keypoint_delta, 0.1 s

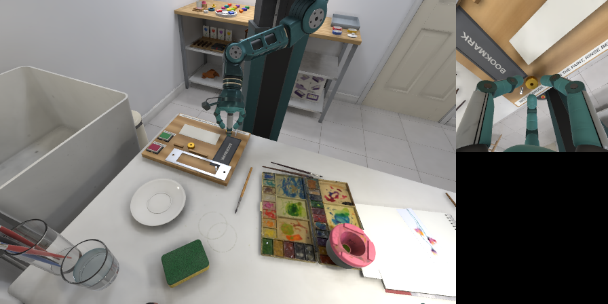R 29 491 597, 0 100 0, 2 0 100, 36, tips 0 -26 153, 22 13 153, -23 13 152. Base. Camera 539, 4 72 69, 100 -5 0

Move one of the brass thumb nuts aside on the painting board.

R500510500500500495500500504t500500500i501500500m500500500
